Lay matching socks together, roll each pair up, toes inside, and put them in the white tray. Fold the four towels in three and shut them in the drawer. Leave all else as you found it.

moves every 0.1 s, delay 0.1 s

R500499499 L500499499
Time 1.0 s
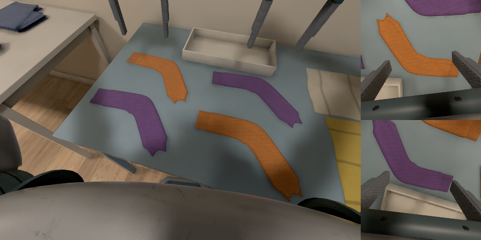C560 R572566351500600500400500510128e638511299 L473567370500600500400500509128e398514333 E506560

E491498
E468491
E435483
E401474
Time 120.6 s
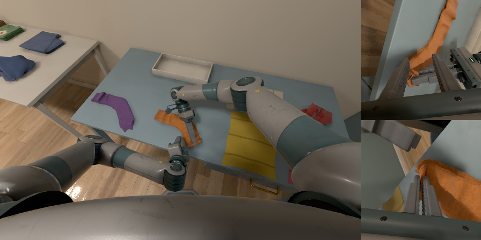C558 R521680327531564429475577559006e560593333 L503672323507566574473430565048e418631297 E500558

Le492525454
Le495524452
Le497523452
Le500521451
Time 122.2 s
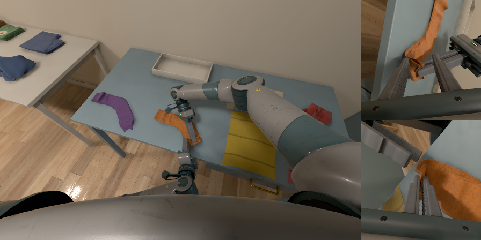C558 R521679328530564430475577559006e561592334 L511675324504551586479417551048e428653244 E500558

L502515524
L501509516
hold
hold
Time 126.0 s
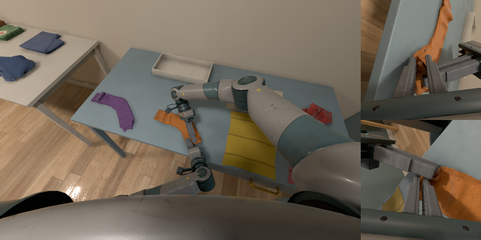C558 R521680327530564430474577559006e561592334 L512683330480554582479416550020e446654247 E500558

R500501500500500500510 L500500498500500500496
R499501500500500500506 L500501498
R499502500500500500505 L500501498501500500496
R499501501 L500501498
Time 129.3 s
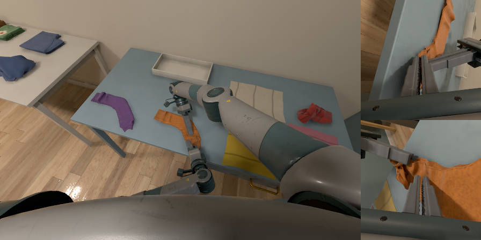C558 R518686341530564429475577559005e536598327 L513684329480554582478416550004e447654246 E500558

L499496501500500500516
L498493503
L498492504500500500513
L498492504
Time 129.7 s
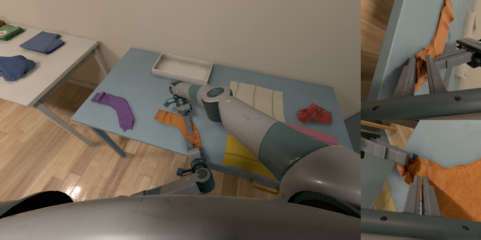C558 R518686341530564429475577559005e536598327 L513683330480554582478416550020e446654246 E500558

L500494504500500500508
L502496504
L505497505
L508499505
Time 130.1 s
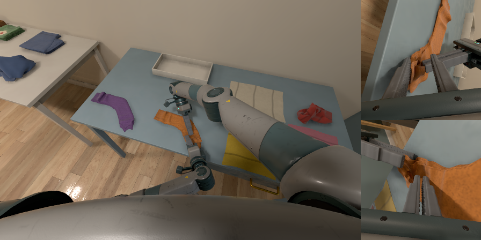C558 R518686341530564429475577559005e536598327 L512681331480554582478416550041e447654247 E500558

L511499505
L513500504
L513499504
L511500503
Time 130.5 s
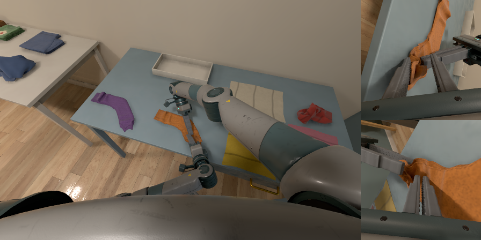C558 R518686341530564429475577559005e536598327 L515681333480554582478416550041e450654249 E500558

L509499503
hold
hold
hold
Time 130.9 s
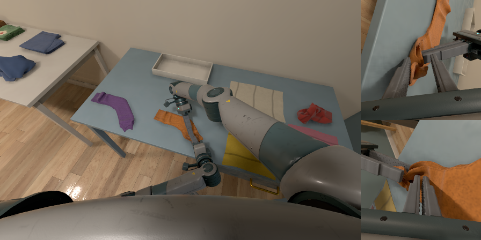C558 R518686341530564429475577559005e536598327 L518681334480554582478416550041e453653250 E500558

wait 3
L497500498
L494500496500500500503e493500502
L489500494499500500500
L486499491497500499500
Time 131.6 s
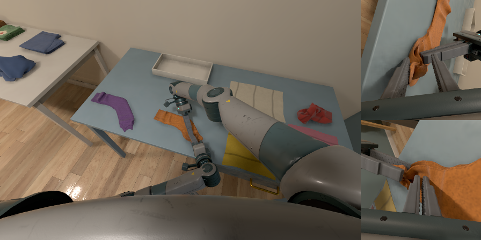C558 R518686341530564429475577559005e536598327 L517682334480554582478416550044e452653249 E500558

L488499488494499498500
L493500486491499498503
L498501485489498498500
L501501485487497498500
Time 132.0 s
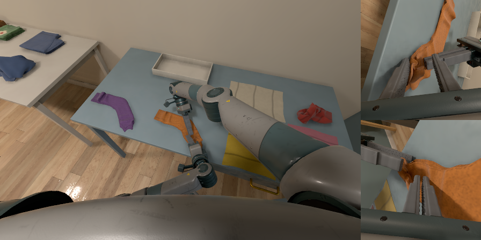C558 R518686341530564429475577559005e536598327 L514682330481560577476421556047e449654248 E500558

L504502485486497497500
L505502486486497497500
L506502486486497497500
L506502487487498497503e515498504
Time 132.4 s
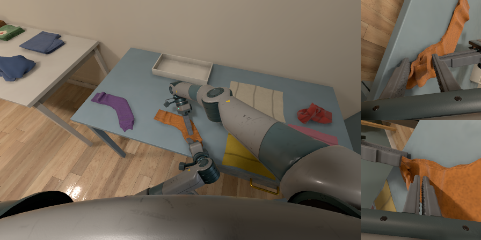C558 R518686341530564429475577559005e536598327 L515683326481572566472431567047e453654246 E500558

L505501490490498498500e503497520
L503500495e490496538
Le482493550
Le480490555
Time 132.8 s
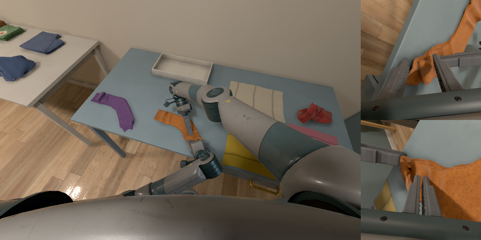C558 R518686341530564429475577559005e536598327 L517683323481579558469439573050e453653254 E500558

Le480487560
L499499500500500500500e480483566
Le486481558
Le489479554
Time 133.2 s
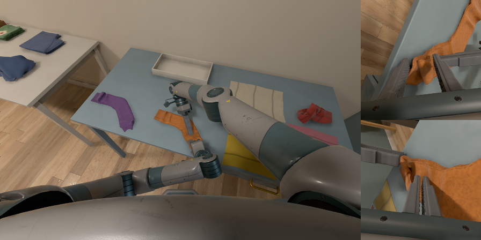C558 R518686341530564429475577559005e536598327 L517683323481579558469439573050e449649268 E500558

R501499498 Le493476553
Le496475551
Le498473550
Le501471548
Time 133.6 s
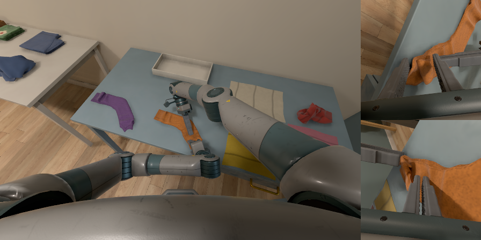C558 R518686341530564429475577559005e536598327 L517683323482579558469439573050e446642285 E500558

Le503468547
Le506466545
Le509465543
Le512463541
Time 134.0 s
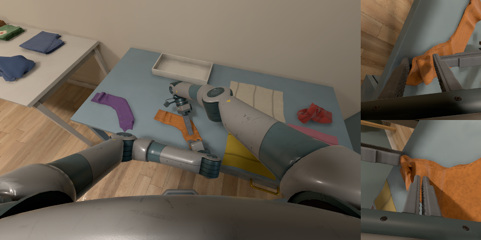C558 R518686341530564429475577559005e536598327 L517683323482579558469439573050e447632301 E500558

Le514462539
Le517460537
Le519458535
Le522456533
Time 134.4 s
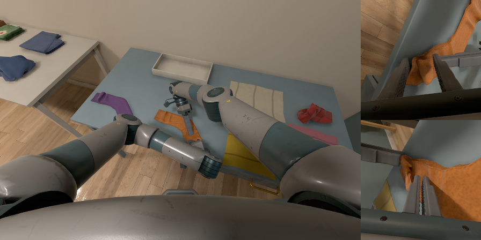C558 R518686341530564429475577559005e536598327 L517683322482579558469439573050e451620314 E500558

Le525454530
L500500498497499500500e521460525
L503500495493499499500e510472517
L505500493488498498500
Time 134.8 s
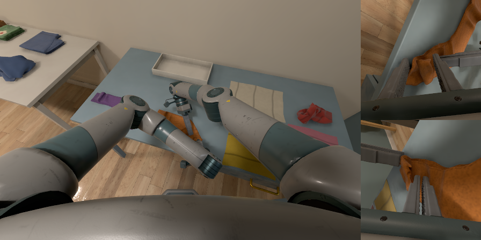C558 R518686341530564429475577559005e536598327 L517683322482580557469440573050e459606324 E500558

L507499494486498497500
L508497497485499497500
L509494501485499496500
L508493503486499496500
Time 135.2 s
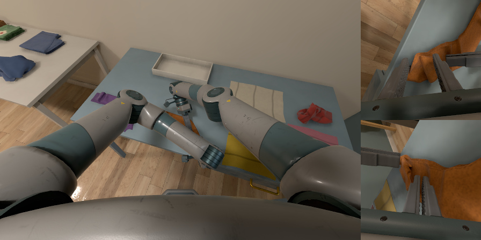C558 R518686341530564429475577559005e536598327 L519683321483588544466453581050e458602327 E500558

L507493504489499497500
L505494503492499498500
hold
hold
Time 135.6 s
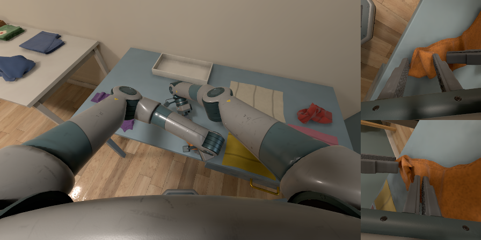C558 R518686341530564429475577559005e536598327 L521681322486594532463465586050e454599328 E500558

hold
L501499500
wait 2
L501499499502500500500
L503500499503501501506
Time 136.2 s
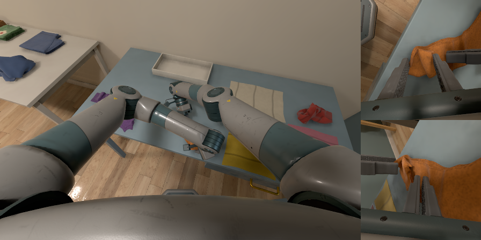C558 R518686341530564429475577559005e536598327 L522681323486594532463465586050e454599329 E500558

L505501498505501502500
L508502498507500503505
L508503498509500504500
L508504499511500504500
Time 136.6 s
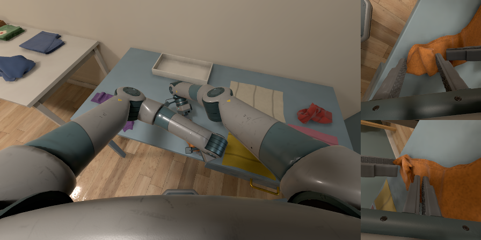C558 R518686341530564429475577559005e536598327 L524681322484591537464460584061e457600328 E500558

L505506499511500504500
L503507500510500504492
L500505503507500503500e513501496
L498503507505500502491
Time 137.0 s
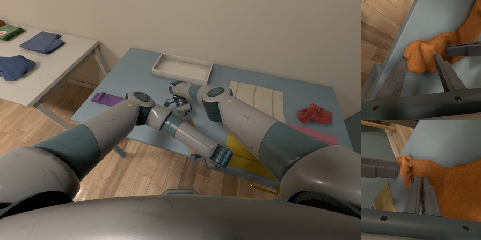C558 R518686341530564429475577559005e536598327 L525684322480586548467448579053e465602325 E500558

L496502509503500501500
L496501510502500501500
L495501509502500501500
L496501508
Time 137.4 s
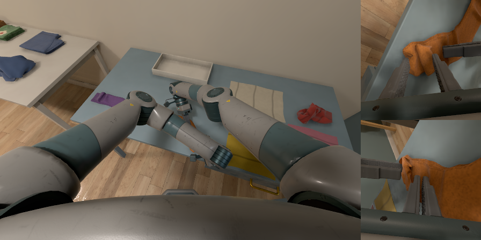C558 R518686341530564429475577559005e536598327 L524684325478583551467445577048e466602325 E500558

hold
hold
hold
hold
L498503502498500499491
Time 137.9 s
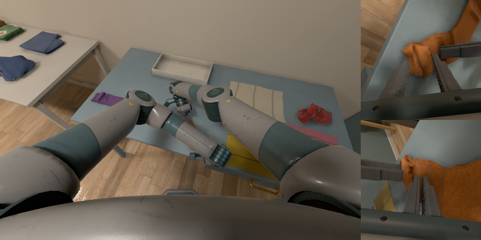C558 R518686341530564429475577559005e536598327 L524684327478583552468444576048e466601325 E500558

L497505504497500498483
L495506505495500498500
L496505504495500498492
L497504503494500498500
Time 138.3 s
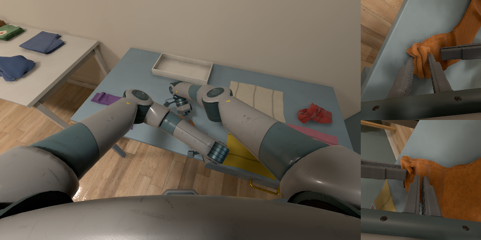C558 R518686341530564429475577559005e536598327 L523686328480585548467448578023e463601326 E500558

L498504504494500497493
L497504504493500497500
L497503504493500497493
L497504504492500497500
